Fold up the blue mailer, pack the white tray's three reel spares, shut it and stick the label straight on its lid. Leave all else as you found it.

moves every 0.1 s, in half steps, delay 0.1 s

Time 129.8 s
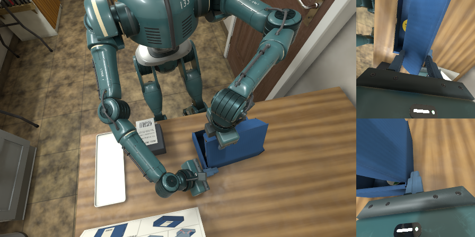C564 R527673280578555530536500407000e437630321 L521642300500600499532499405054e567588360

L489546517475500492500
L492538511479500495497
L495528503486500498500
hold
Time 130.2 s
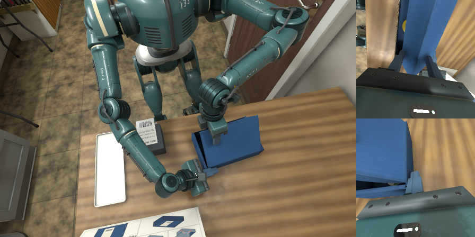C564 R527673280578555530536500407000e437630321 L519649306506598483531482407055e573589363

hold
hold
hold
hold
L500518498492500497500
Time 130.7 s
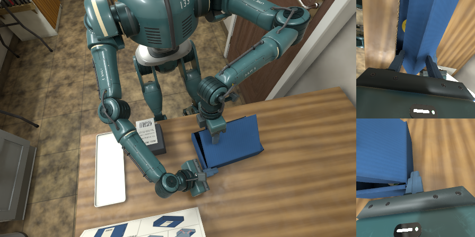C564 R526673280578555530536500407000e437630321 L519650306506598481531480407055e573590363

L499526504486502496500
L499530506486502496500e509502505
L499534506488502496500e506504503
L499532504490500497500
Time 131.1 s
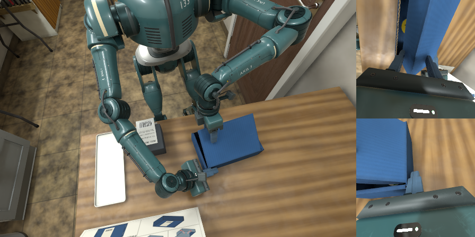C564 R526673280578555530536500407000e437630321 L518654308509595472529470409054e575590364

L499530506496500499500
L499526508502500500500
L499524508508500503500
L499520506512500504500
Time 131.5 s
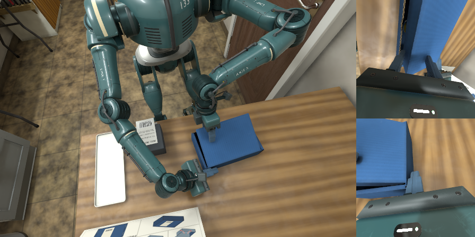C564 R527673280578555530536500407000e437630321 L517659310510595469529468410054e575591364

L499516504512500504510
L499512510504500501500
L496514516498500500519
L495520518500500500500
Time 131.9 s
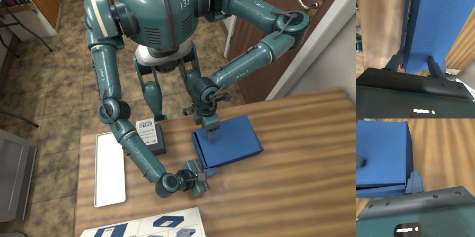C564 R527674280578555531537500407000e437630321 L517662312508596473529472409069e575593364

L495528518506500501509
L496534514
R501500496 L497536510
R504494486 L497522506
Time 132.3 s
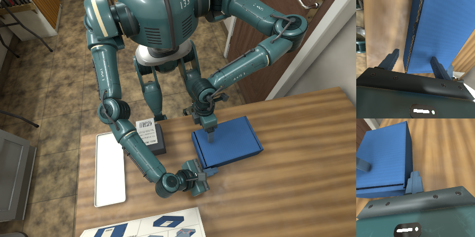C564 R527674280578555531536500407000e437630321 L516668315508596475530474408082e576596364

R507488479
R506492485
hold
R500502498
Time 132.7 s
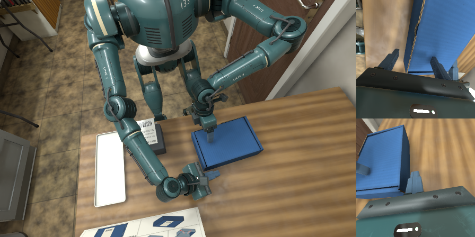C564 R528672277578555531537500407000e443627321 L516669315508596474530473409083e576597364

hold
hold
R500500500
R500492500e498488498 L500500502e498490500
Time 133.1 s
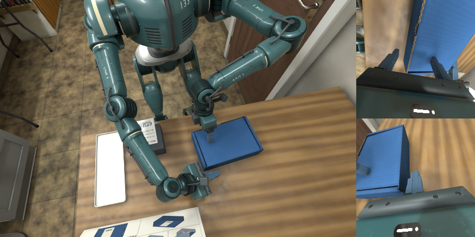C564 R528672277578555531537500407000e444627321 L516669315508596474530472409083e576597364

R500480500e500476498 L500486502e498476500
R500464500e500464500 L500468502e498464500
R500454500e498456500 L500454500e500456500
R498446500e492454497 L500444500e500452500
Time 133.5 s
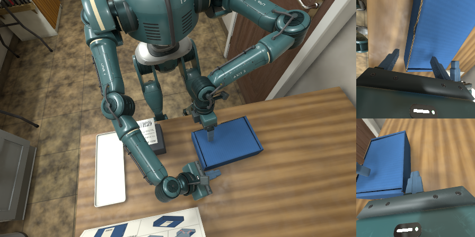C564 R528666277578555531537500407000e443622321 L516664316508597475529474408082e575592364

R500450500e494456497 L500448498e500452500
R500458500e498458500 L500456498e500458500
R500460500e500460500 L500460500e500460500
R500460500e500460500 L500460500e500458500
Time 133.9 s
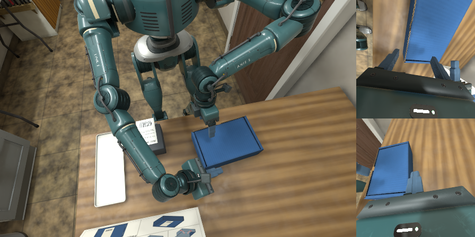C564 R528655277578555531537500407000e442612321 L516653316508597475529474408082e575582364

R500462500e502460500 L500462500e500460500
R500462500e500460500 L500462500e500462500
R500462500e500460500 L500462500e500462500
R500466500e504462503 L500466500e500462500
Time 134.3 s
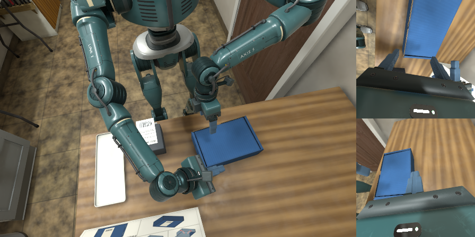C564 R528646277578555531537500407000e442603321 L516644316508597475529474408082e575573364

R500476500e510468503 L500476500e498470500
R500490500e508482503
hold
hold
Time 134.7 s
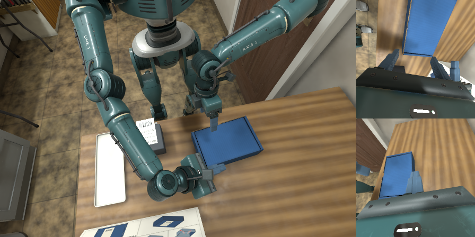C564 R528642277578555531536500407000e444596321 L516640316508597475529474408082e575567364

hold
hold
R480502513
R457504528498500500500
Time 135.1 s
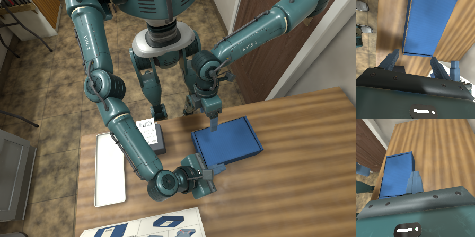C564 R528642277578555531537500407000e444596321 L516640316508597475529474408082e575567364

R440506540492498497500
R432506549487496494500
R430506552481496493530
R425508558471496490500e368510533
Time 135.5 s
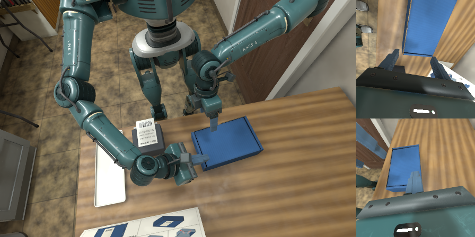C564 R514644286579555527537492408000e418603322 L516640316508597475529474408082e575567364

R420508563460498486500 L500500500500500500460
R413508572450500485500 L511500494502500500460
R407506579444504482500 L528502486506500501460
R405506583440512483500 L539504480508500503460
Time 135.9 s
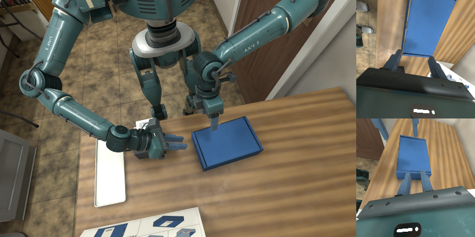C564 R494646301585552508534457416029e388604332 L517640315508597477529475408065e576567364

R407504583438520485500 L540506478508500503460
R430500566453518489500e422460579 L533504483506500503460
R462498541475512494500e462488553 L520502491504500501460
R482498524484508498500 L511502494504500501466
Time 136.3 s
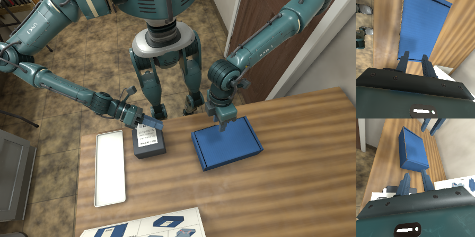C564 R476646316588541477518425436030e363596353 L525640311505598481530481407029e579568366

R485500522488506498500 L509502493
R480502523488508498500e486524557 L511500494502500500500
R481500521486508498500 L511500496
R479500519486508500500 L509502495502500500500
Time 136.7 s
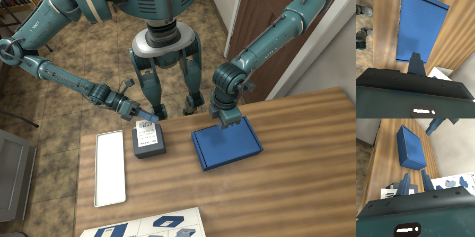C564 R472646321587536468513419443030e359601365 L527641309505599484530483406000e579569367

R479500519486508500500 L509502495504500501500
R476500523486510500500 L511500494
R469500532482514499500 L516500490504500501500
R460500539478518501500 L520502491506500503500
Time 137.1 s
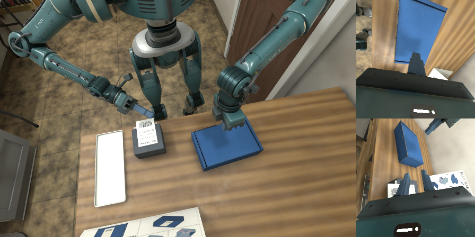C564 R466646325585532457508413452030e357606381 L530641308505599486530485406000e580569367

R455500542477520503500 L520502491504500503500
R453502544477520505500 L522502489504500501500
R442508552475522506500 L529504482508500501500
R437518555475524506500 L538506477510500503500
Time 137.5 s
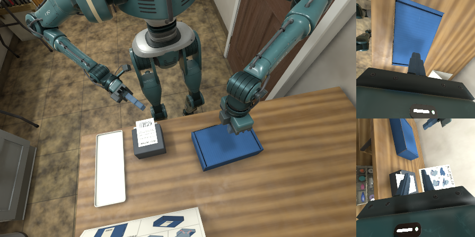C564 R455646335576525439505405468030e359607409 L535642305503599490530490405000e580570367

R463530529483516504500 L542504478510500503500
R494538499494506501500 L544504476510500503500
R503528490 L538506475508500501500
L533504481506500501500
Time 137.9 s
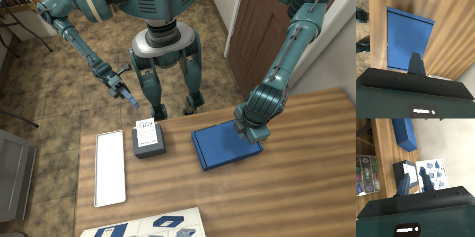C564 R449652339568520430505403477030e365606426 L544643300500600498530498405000e579573366

L520500491
hold
hold
R499518494
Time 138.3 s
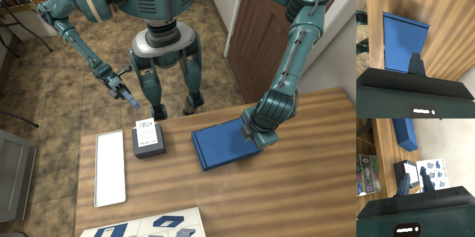C564 R449653339569520430505403477030e365607426 L547643298500600500530500405000e578574366

R497538490
R500546484500498500500
R503546478
R513536468
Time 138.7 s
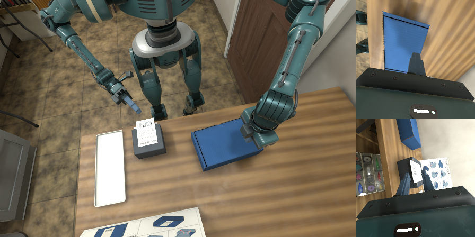C564 R449661336569520431505403477030e366611422 L547643298500600499530499405000e578574366

R522522459
R524510461
R521504469
R511502483
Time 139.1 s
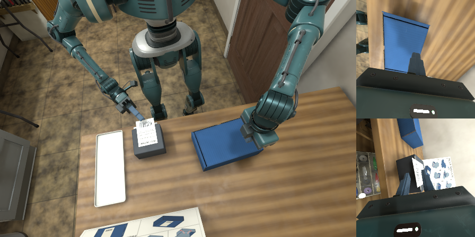C564 R454665328569520431505403477030e369619415 L547643298500600499530499405000e578574366

hold
R500500500
R500500500500500502470
hold
hold
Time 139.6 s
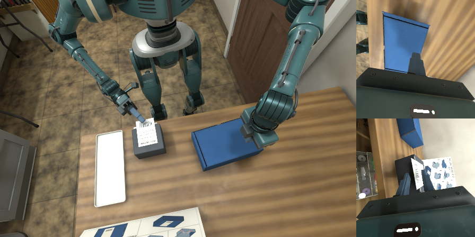C564 R454665327569520431505403477027e370621414 L547643298500600499530499405000e578574366

hold
hold
R500504500502500500500
hold
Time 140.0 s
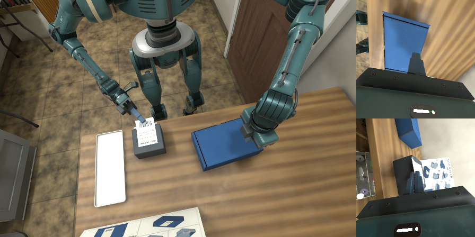C564 R454664327569518430504402479000e370621414 L547643298500600499530499405000e578574366

L500502498
hold
hold
R499504504
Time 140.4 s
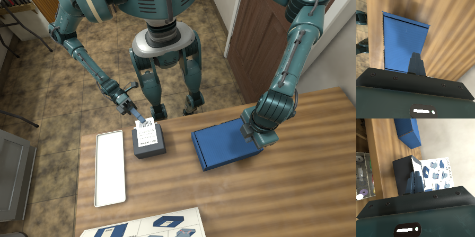C564 R454664327569518430504402479000e370621414 L547643298500600499530499405000e578574366

R499494506
R499472508
R503448507502496502500
R526434500504478503500
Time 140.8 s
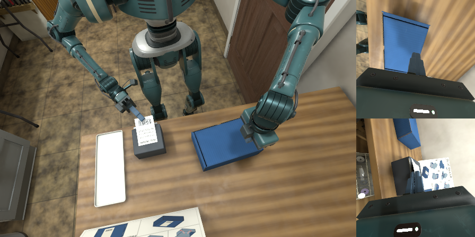C564 R454659328569520431505403477000e369619415 L547643298500600499530499405000e578574366

R546432493506460503500
R544456492506462503500
R533482495504472503500
R527494496502478502500
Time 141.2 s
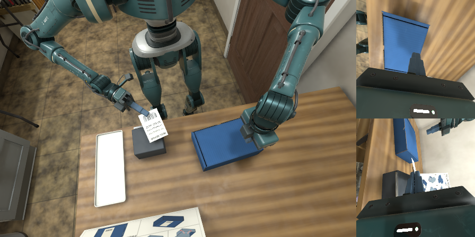C564 R463648327584524451513404476000e358610395 L547643298500600499530499405000e578574366

R525496496502480502500
R527498494502478500500
R525498494502478502500
R523496493502480502500
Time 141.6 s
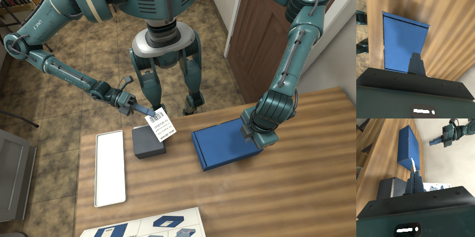C564 R469647326591525466518404477000e357604376 L547643298500600499530499405000e578574366

R525496494502482502500
R534496491502482502500
R536498489502482502500
R538496491502482500500
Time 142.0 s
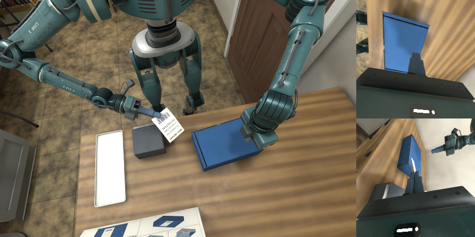C564 R476646325594527480523405479000e360598360 L547643298500600499530499405000e578574366

R540496492504484501500
R550498489502488502500
R577498485500498500500
R594498481498510498500
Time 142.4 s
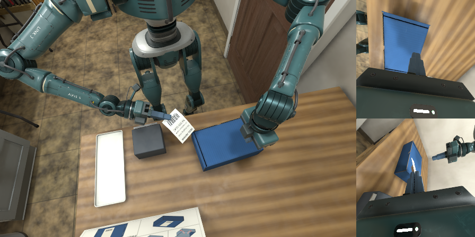C564 R487646322595528490526405480000e367597347 L547643298500600499530499405000e578574366

R587498485496524497500
R574498489494534497500e557622553
R568500488494542497500e572630577
R571500484493550495500e598636601
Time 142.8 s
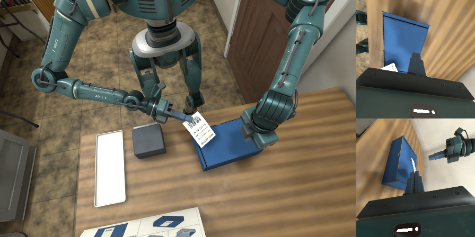C564 R506645319592525471519404479000e380617349 L547643298500600499530499405000e578574366

R569502484493554495500e625628624
R571506482494548497500
R582514482498532500500
R577528485500516500500
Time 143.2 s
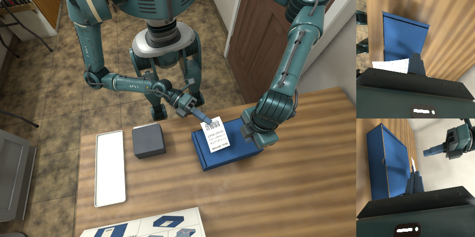C564 R523646316578521440508403477000e405643371 L547643298500600499530499405000e578574366

R552544493500506500500
R524548500
R506540501e513504520
R499530504e504502515
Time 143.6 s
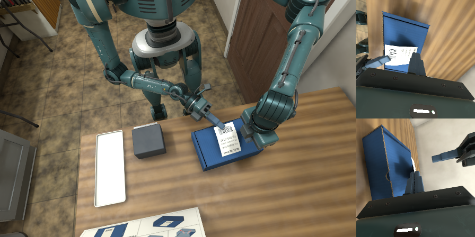C564 R533654314575520437507403477000e423647379 L547643298500600499530499405000e578574366

R497528506e503502519
R497526508e503502521
R497520508e501502518
R497516506e500502512
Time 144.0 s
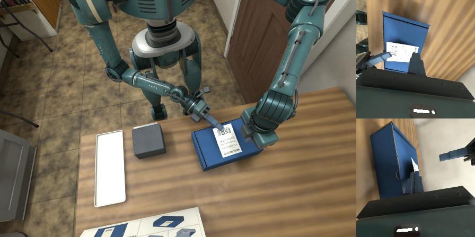C564 R533660315575521437507403477000e424648383 L547643298500600499530499405000e578574366

R498512502e499502504
Re498500498 Le498492498
R500502500
hold
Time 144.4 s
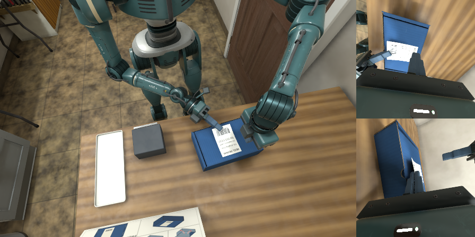C564 R532662316575521437507403477000e424648384 L547643298500600499530499405000e578573365

hold
L488520496
L475544490
L464564487
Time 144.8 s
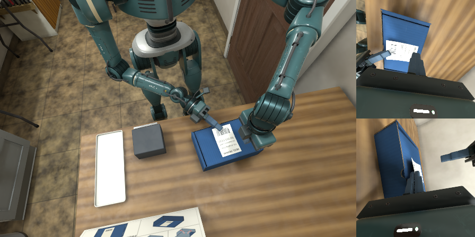C564 R532662316575521437507403477000e424648384 L545647297500600499530500405000e577574365

L460572486
L471566490
L487552494
L496540499
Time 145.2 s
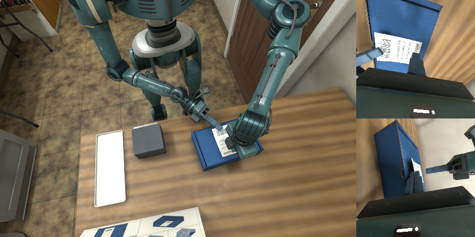C564 R532662316575521437507403477000e424648384 L538661295500600500530500405000e568583361

L500530500
L500516500
hold
hold
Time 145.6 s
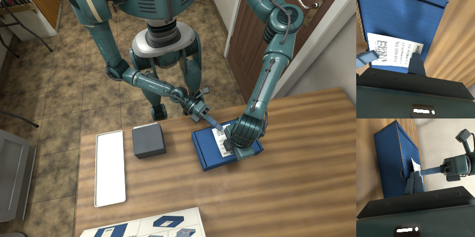C564 R532662316575520437507403477000e424648384 L538665295500600499530499405000e566586361

R500498500500500500512
R498492502 L500510500
R492490511
R484492524
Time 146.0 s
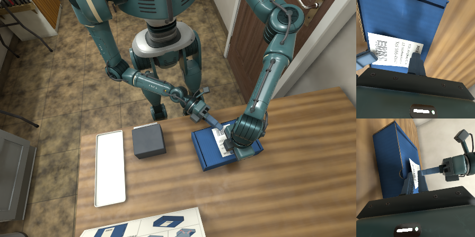C564 R532661316575520437507403477012e423648384 L538665295499600499530500405000e566586361

R482492526e473500506
R483490520e469498493 L500506500
R479478505498496500500e465494479 L500494500e500488498
R475466490496488497500e450486452 L499480504
